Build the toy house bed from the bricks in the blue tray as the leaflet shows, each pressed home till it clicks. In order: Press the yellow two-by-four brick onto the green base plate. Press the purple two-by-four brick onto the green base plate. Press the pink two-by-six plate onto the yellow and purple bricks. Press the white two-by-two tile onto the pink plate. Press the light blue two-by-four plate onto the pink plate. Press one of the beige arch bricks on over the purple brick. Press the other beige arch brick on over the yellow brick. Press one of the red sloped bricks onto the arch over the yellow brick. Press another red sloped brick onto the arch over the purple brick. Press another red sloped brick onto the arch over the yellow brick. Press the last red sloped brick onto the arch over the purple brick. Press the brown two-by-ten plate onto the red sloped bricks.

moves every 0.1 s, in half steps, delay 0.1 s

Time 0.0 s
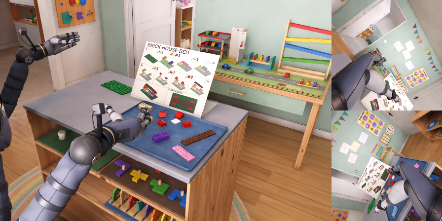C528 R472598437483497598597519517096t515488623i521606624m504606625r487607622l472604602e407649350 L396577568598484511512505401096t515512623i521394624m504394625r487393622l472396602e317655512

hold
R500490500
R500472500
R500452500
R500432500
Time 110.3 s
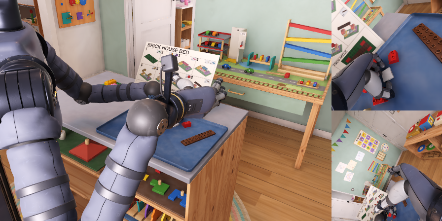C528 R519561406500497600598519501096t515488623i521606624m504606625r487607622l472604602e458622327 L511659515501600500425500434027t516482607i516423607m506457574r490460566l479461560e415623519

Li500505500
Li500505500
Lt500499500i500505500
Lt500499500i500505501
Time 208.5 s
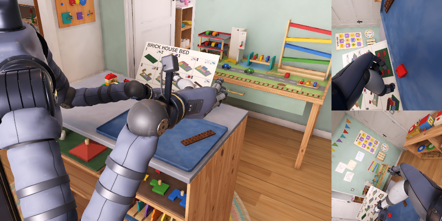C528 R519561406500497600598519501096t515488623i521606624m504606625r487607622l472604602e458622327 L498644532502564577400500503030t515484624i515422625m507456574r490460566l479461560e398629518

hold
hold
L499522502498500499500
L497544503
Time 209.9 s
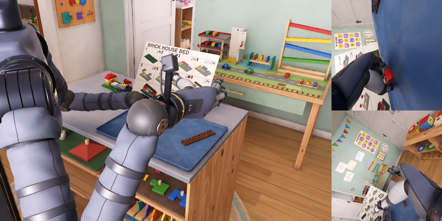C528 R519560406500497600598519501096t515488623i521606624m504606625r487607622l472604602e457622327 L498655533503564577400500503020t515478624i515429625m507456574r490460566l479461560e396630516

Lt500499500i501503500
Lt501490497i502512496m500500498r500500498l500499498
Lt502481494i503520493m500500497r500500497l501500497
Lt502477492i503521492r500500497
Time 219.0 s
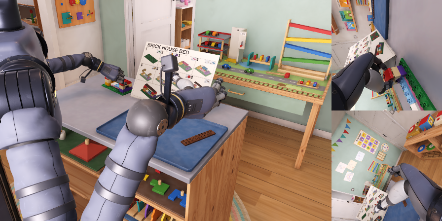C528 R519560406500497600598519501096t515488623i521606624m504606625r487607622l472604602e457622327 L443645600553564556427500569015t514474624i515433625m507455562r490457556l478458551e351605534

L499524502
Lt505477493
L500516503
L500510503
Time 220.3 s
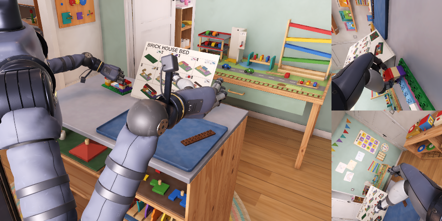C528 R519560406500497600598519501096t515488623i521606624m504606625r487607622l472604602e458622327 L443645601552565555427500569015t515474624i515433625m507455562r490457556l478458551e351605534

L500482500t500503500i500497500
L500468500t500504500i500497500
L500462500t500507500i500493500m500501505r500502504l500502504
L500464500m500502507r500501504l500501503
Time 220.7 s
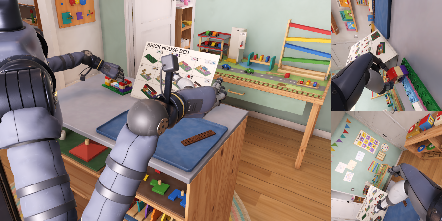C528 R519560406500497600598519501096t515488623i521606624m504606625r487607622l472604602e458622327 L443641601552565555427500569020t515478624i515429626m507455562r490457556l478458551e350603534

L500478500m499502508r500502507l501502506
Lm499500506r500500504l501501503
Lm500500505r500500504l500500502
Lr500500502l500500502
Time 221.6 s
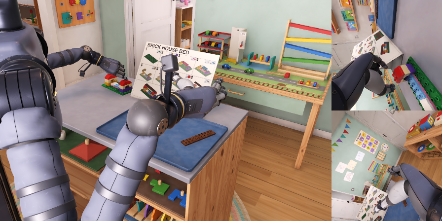C528 R519560406500497600598519501096t515488623i521606624m504606625r487607622l472604602e457622327 L443636601552565555427500569035t515488625i515418627m507457574r490460565l478461558e349601535

Lt501517497r500500501
hold
Li500495498l500500501
hold
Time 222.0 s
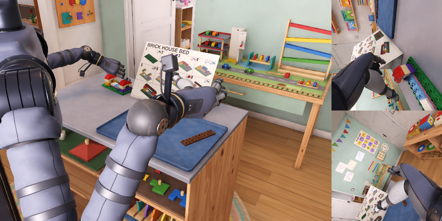C528 R519560406500497600598519501096t515488623i521606624m504606625r487607622l472604602e457622327 L443636601552565555427500569068t515511623i515399625m507457574r490460566l479461559e349602535

L501496498t499497501i500503500
L505482494499500502500t500489501i500511500
L514468483496500502500e493476512
L539474454492502506500t500489500e497468519
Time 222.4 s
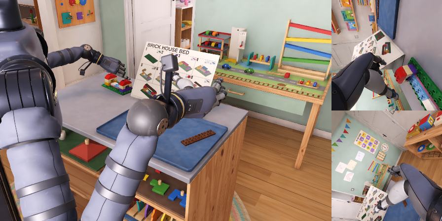C528 R519560406500497600598519501096t515488623i521606624m504606625r487607622l472604602e457622327 L444634600552566555427500569057t515505625i515408627m507457574r490460566l479461560e348601536

L564488426488504511500t500491496i500508488e508464528
L579496409486506514500t500489489i501511482
L584500403484506516500t500487483i501510484
L584502403484506516500t500492487i500502492
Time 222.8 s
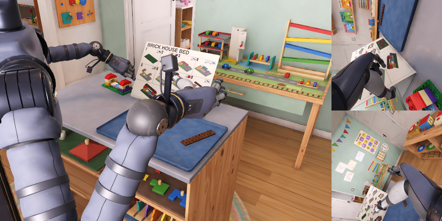C528 R519560406500497600598519501096t515488623i521606624m504606625r487607622l472604602e458622327 L458632583547575547429500571037t516491618i516421612m507457574r490460566l479461560e350593541

L582504402484506516500t500495492i500501498
L582506402484506516500t500499499i500502499
L584508403484508516500t500496500i501505499m500500498r500500498l500500498
L587510403484508516500t500499499i500500501m500499500r499500500l500501500
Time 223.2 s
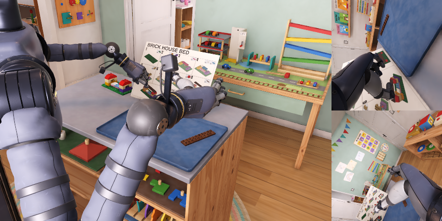C528 R519560406500497600598519501096t515488623i521606624m504606625r487607622l472604602e458622327 L476633561539585536432500574029t516484608i516423607m507457574r490460566l479461560e363590549

L587512403484506516500i500498501r500500501
L585514402484506516500t500501499r500500501l500500501
L585516402487506515500
L584518403487506515500
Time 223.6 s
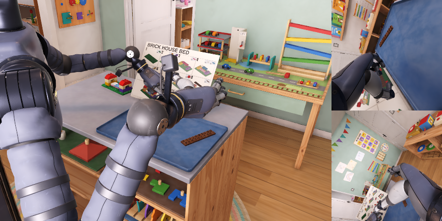C528 R519560406500497600598519501096t515488623i521606624m504606625r487607622l472604602e458622326 L497637536528593523436500577029t516483607i516423608m507456574r490460566l478461560e393604544

L582518405486506517500
L582520405486506517500
L584520403487504515500
L582522405487504515500
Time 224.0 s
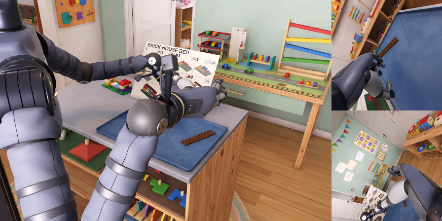C528 R519560406500497600598519501096t515488623i521606624m504606625r487607622l472604602e458622326 L515642515516598512440500580029t516483607i516423608m507456574r490460566l478461560e418608534

L582522405489506517500
L580522408489506517500
L573522415488504514500
L554516436492504509500
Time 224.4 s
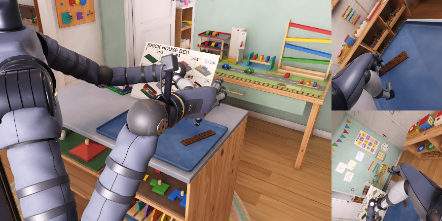C528 R519561406500497600598519501096t515488623i521606624m504606625r487607622l472604602e458622326 L530647497504600503443500582029t516483607i516422608m507456574r490460566l478461560e436606522

L535510459495502506500
L515504482
hold
hold
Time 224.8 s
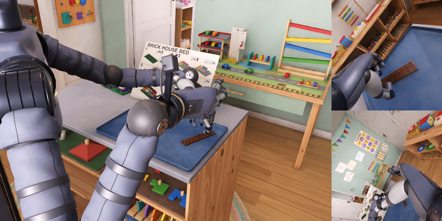C528 R519561406500497600598519501096t515488623i521606624m504606625r487607622l472604602e458622327 L536649488500600500444500583029t516483607i516422608m507456574r490460566l478461560e447602512

hold
L502522501
L503544503500502500500
L502552501
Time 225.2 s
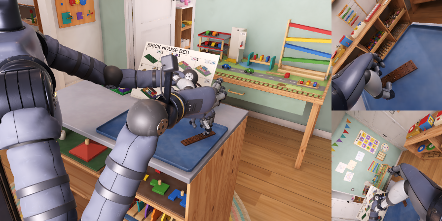C528 R519560406500497600598519501096t515488623i521606624m504606625r487607622l472604602e458622327 L536652489500600500444500583029t516483607i516422608m507456574r490460566l478461560e447602512

L499544502
L500526500
L500508500
hold
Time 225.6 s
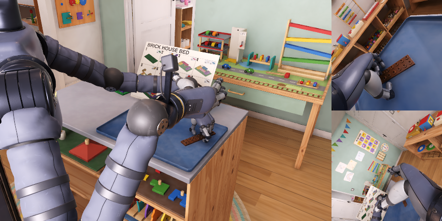C528 R519560406500497600598519501096t515488623i521606624m504606625r487607622l472604602e458622327 L537659489500600500444500583029t516483607i516423607m507456574r490460566l478461560e448603509

hold
Lt501496500i500504500
Lt501495500i500505500
hold
Lt500497500i500505501
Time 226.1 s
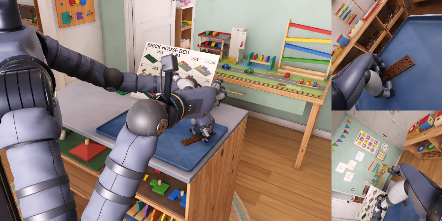C528 R519560406500497600598519501096t515488623i521606624m504606625r487607622l472604602e458622327 L537659489500600500444500583023t516480606i517427607m507456574r490460566l478461560e448603509

Lt500498500i500504501
Li500504501
Li501505500
Lt501497500i501505500
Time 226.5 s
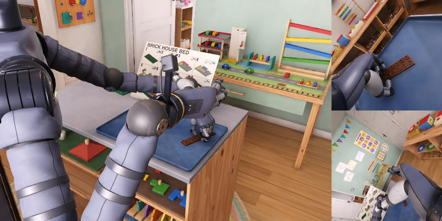C528 R519560406500497600598519501096t515488623i521606624m504606625r487607622l472604602e458622327 L537659489500600500444501583018t516477606i517431607m507456574r490460566l478461560e448603509

Lt501496500i500502500
Lt500497499i500502499r500500499l501500499
Lt501493497i501507497m500500497r500500497l501500497
Lt501489496i502511495
L499502502i502511496m500500497r500500497l501500497
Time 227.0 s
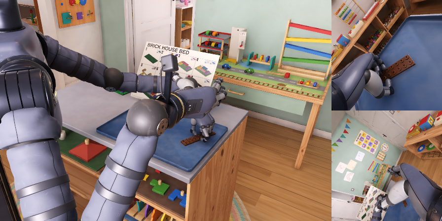C528 R519560406500497600598519501096t515488623i521606624m504606625r487607622l472604602e458622327 L537659489500600500444500583016t517475606i517433607m507456572r490460564l479461558e448603509

L499496502t501489496i502512495m500500497r500500497l501500497
L499488502m500500497
L499480502m500500497r500500497l500500498
L500478500m500500497r500500497l500500498
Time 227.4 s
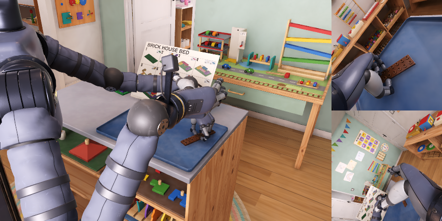C528 R519561406500497600598519501096t515488623i521606624m504606625r487607622l472604602e458622327 L537658489500600500445500583016t517475607i517433607m507456569r490460561l479461555e448603509

L500478500
L500480500m500500497r500499498l500499498
L500488500
Lm500500497
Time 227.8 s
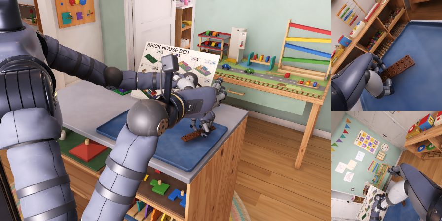C528 R519560406500497600598519501096t515488623i521606624m504606625r487607622l472604602e458622327 L537653489500600500444500583016t518475607i517433607m507456565r490460558l479460552e447603511

Lm500499498r499499499l500499499
hold
L497500503500498500500
L487496513500494500500t500489495r500499499l500499499
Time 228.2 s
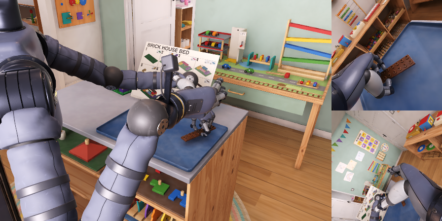C528 R519561406500497600598519501096t515488623i521606624m504606625r487607622l472604602e458622326 L536653489500600500444500583016t518475607i517433607m507455563r490459557l478459551e447603511

L473492527500488500500
L449484549500480500500
L429478566499470502500
L419476578499464502500
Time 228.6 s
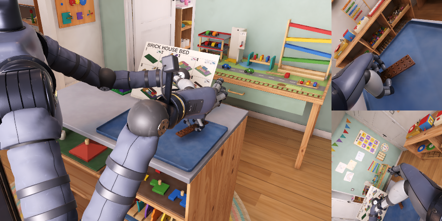C528 R519561406500497600598519501096t515488623i521606624m504606625r487607622l472604602e458622327 L528650497500600500435500576016t518475607i517433607m507455563r490458556l478458551e439607518

L414476584499462502500
L412474586497462503500
L414474587497462503500
L416474588499462502500e397484552
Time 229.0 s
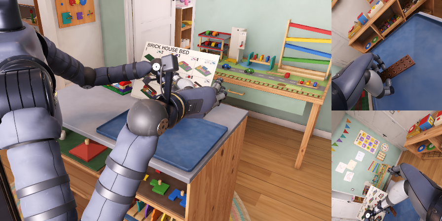C528 R519560406499497600598519501096t515488623i521606624m504606625r487607622l472604602e458622327 L509645515499600499416500553016t518475607i517433607m507455563r490458556l478458551e416611532

L414476590499462502500
L414478590497462503500
L416478591497462503500
L419478594499462502500
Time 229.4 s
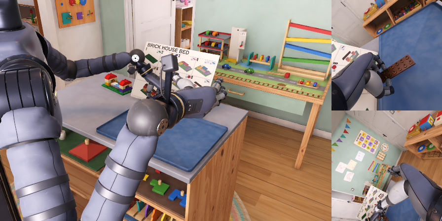C528 R519560406499497600598519501096t515488623i521606624m504606625r487607622l472604602e457622327 L490640535499600497404500526016t518475607i517433607m507455563r490458556l478458551e393607542

L419480594499462502500
L420480595499462502500
L422480596499460502500
L423482598497460500500
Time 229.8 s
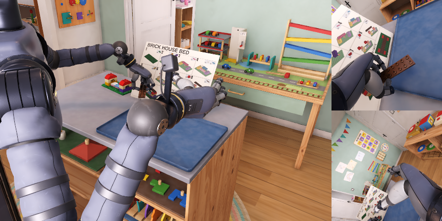C528 R519560406499497600598519501096t515488623i521606624m504606625r487607622l472604602e457622327 L473635556500600496400499497016t518475607i517433607m507455563r490458556l478458551e373597548

L427484600497462500500e438444505
L428488604499462502500e452454501
L431490607499460502500e463468498
L434490607500460500500
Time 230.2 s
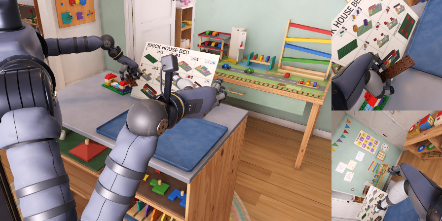C528 R519560406499497600598519501096t515488623i521606624m504606625r487607622l472604602e457622327 L457632579501600494405499468016t518475607i517433607m507455563r490458556l478458551e359585549

L434490607500462500500
L433492608499462502500
L435500605499462502500
L444526592500466500500t499489495r500499500
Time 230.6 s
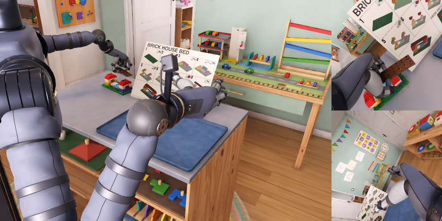C528 R519560406500497600598519501096t515488623i521606624m504606625r487607622l472604602e457622327 L442630602503600493419499441016t518475607i517433607m507455563r490458556l478458551e354582548

L457550573500472500500
L475558542502484501500
L492548516502494501500
L499528502
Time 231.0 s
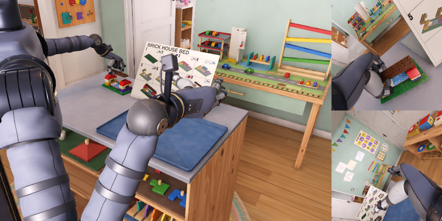C528 R519560406500497600598519501096t515488623i521606624m504606625r487607622l472604602e457622327 L434639615505600493430499429016t517475607i517433607m507455563r490457556l478458550e356585548

hold
hold
hold
L500502500503496503500
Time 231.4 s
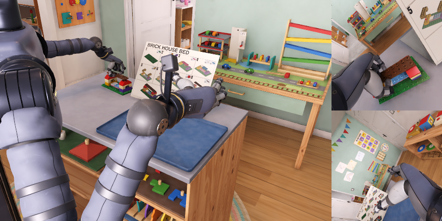C528 R519560406500497600598519501096t515488623i521606624m504606625r487607622l472604602e457622327 L434641615505600494430499428016t516475607i517433607m507455563r490457556l478458550e357587547

L502504501506492505500
L502506501
L500508500
L498510499
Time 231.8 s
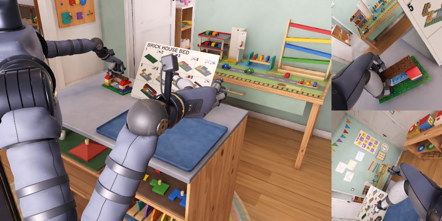C528 R519560406500497600598519501096t515488623i521606624m504606625r487607622l472604602e457622327 L434643616503600496433499426016t516475607i517433607m507455563r490457556l478458550e357587547

L500508500
hold
hold
hold
L498504499t500494498i501507498
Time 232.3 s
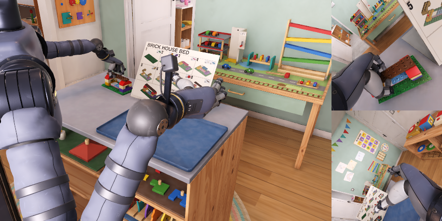C528 R519560406500497600598519501096t515488623i521606624m504606625r487607622l472604602e457622327 L434643616503600497433499426016t516475607i517433607m507455563r490457556l478458550e357587547

L498502499t500499500i500501500
L500500500t500502500i500499500
L500498500t500503501i500497500
L500492500t500505500i500496500
L500486500e495484503
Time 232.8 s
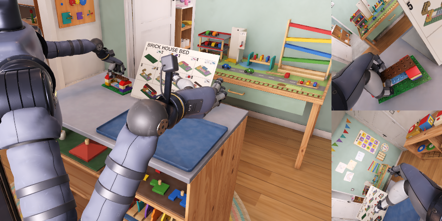C528 R519561406500497600598519501096t515488623i521606624m504606625r487607622l472604602e457622327 L434643616503600496433499426018t516477607i517431608m507455563r490457556l478458550e357587547

Lt500502499i500497500m500501505r500501504l500501501
Li499498500m500502507l501502505
Lt500499500m500502507r500503504l500502504
Lm500500506r500501505l501501506
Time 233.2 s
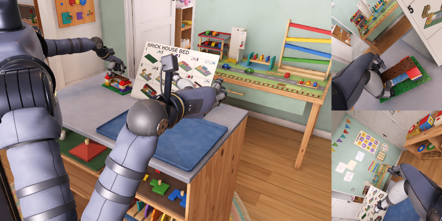C528 R519560406500497600598519501096t515488623i521606624m504606625r487607622l472604602e458622327 L434641616503600496433499426023t516480606i517427608m507456567r490458559l478459552e356585548

L500498500t501496500i501504500m499500505r500501506l501501505
L500490500t501488500i501512500
L503484497t501491500i501507500m500500502l500500502
L520486480t500498499i500501499m500500499r500500499l500499500
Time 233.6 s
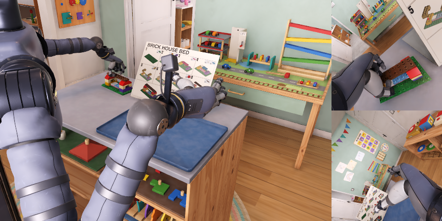C528 R519560406500497600598519501096t515488623i521606624m504606625r487607622l472604602e458622327 L434640616503600496433499426016t517475607i517431608m506457574r490460565l479461559e356585548

L539492462t500504500i501503500m500499500r500500501l500500501
L550496456t500497500i500505500r500500501
L547500459t500502500i500503500r500500501l500501500
L529504475t500499500i500502500
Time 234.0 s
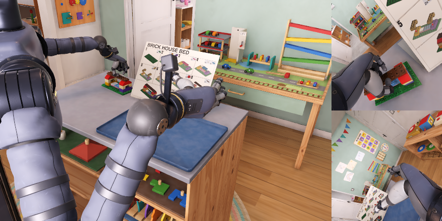C528 R519560406500497600598519501096t515488623i521606624m504606625r487607622l472604602e458622327 L441638609502600497433499426011t517473607i518437608m506456574r490460566l479461560e357585548

L509506489t500497500
L500508497
L500508500t500498500l500499500
L500510500t500499499i500504499r500500499
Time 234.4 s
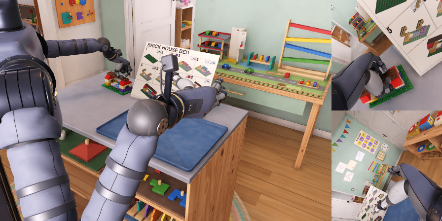C528 R519560406500497600598519501096t515488623i521606624m504606625r487607622l472604602e458622327 L445640606502600496433499426007t517469607i518438608m506456574r490460566l479462559e359586548

L500514500t500499500i500501500
L500520500t500498499i500502499
L498528499t501496499i501503499m500500497r500500497l501500498
L497536500
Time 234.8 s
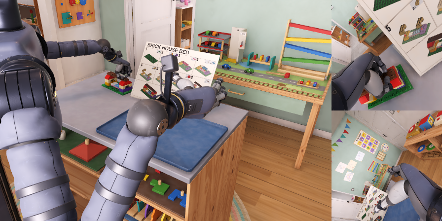C528 R519560406500497600598519501096t515488623i521606624m504606625r487607622l472604602e457622327 L445641606503600497433500426004t517467605i518440607m506456574r490460566l478461559e359588548

L497540500m500500497r500500497l501500497
L497540497m500500497r500500497
L497536497t500501502m500500497r500500497l500500498
L496526499i499500502m500500497r500500497l500500498
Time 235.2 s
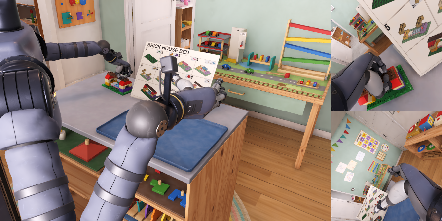C528 R519560405500497600598519501096t515488623i521606624m504606625r487607622l472604602e457622327 L446642606504600498433501426000t518464602i519442605m506456570r490460562l479461556e360589548

L494516498t500502503i499499502m500500497r500499498l500499498
L494506498i499498503m500500499
L494496498t500503503m500500501r500499501l500500501
L496488499m500500503r500499502
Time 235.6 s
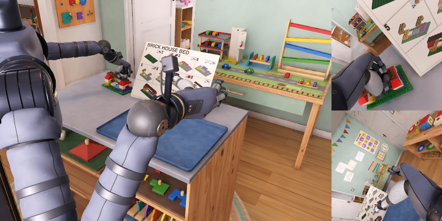C528 R519561406500497600598519501096t515488623i521606624m504606625r487607622l472604602e457622327 L446642606503600497433500426000t517463603i519443605m506456566r490460559l479460554e359588548

L493482505m500500503r500500503l500501502
L473486527t500501501i499498501m500500505r500501505l500501504
L447496547i500498500m500500505r500501505l500501504
L437502557i500499500m500501503r499500502l500500502
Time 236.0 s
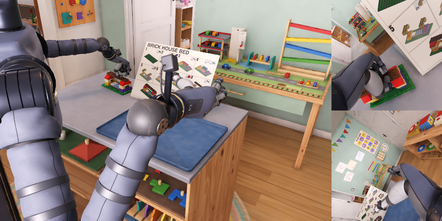C528 R519560406500497600598519501096t515488623i521606624m504606625r487607622l472604602e458622327 L443639608502600496433499426003t517466606i518440608m506456570r491460563l479461557e358586548

L434502560m500500502r499500501l500500501
L436502561
L441502555r500500501
L465508533
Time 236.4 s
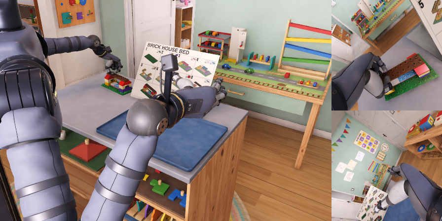C528 R519560406500497600598519501096t515488623i521606624m504606625r487607622l472604602e458622327 L428640621503600496433499426004t517467606i518439608m506457574r490460566l478461559e356584548

L488516511
L499520502
L498528499
L498536499
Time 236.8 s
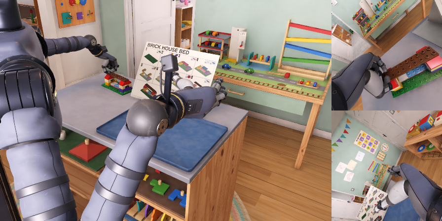C528 R519560406500497600598519501096t515488623i521606624m504606625r487607622l472604602e457622327 L424641626503600497433500426003t517467605i518440607m506457574r490460566l478461559e357585548

L498540499i499499502
L498540499
hold
L497528497t501502504i499498504
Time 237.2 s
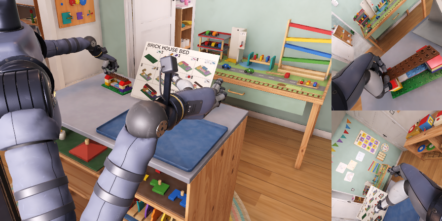C528 R519560405500497600598519501096t515488623i521606624m504606625r487607622l472604602e457622327 L424642626504600498433501426002t517465604i518440605m506457574r490460566l478461559e358587548

L497518497i499497504
L497508497t501503505i499497505
L497500497t501504504
L500492497i499496504
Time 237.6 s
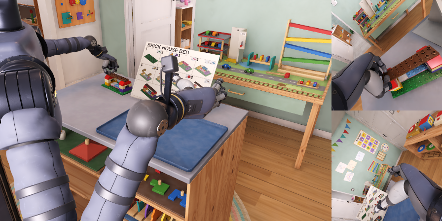C528 R519561406500497600598519501096t515488623i521606624m504606625r487607622l472604602e457622327 L424642626503600497433500426001t518465606i518441607m506457574r490460566l478461559e357586548

L500488497t500503502
L500490500t499500500i499498501
L500494500t499499498i500501498
hold
